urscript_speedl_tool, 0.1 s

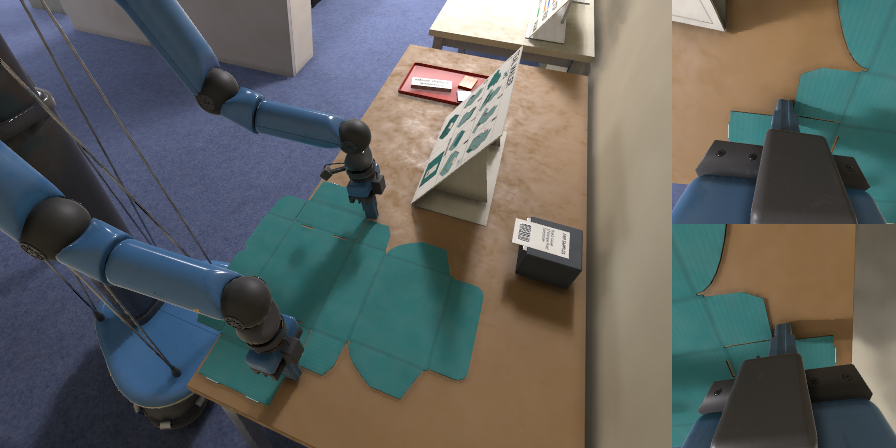R -83 732 275, 23 97 -10, -39 0 -92, 0. L 87 732 672, 23 97 -10, -40 0 -92, 0. Base. Camera 1547, 0 75 66, 100 0 0

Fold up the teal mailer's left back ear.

speedl(in_tool([-0.098, 0.108, -0.029, 0.00, 0.00, 0.00]), a=5) # right
rq_move(255) # right
speedl(in_tool([-0.090, 0.117, -0.021, 0.00, 0.00, 0.00]), a=5) # left
rq_move(254) # left
set_base([0.000, 0.000, 0.00])
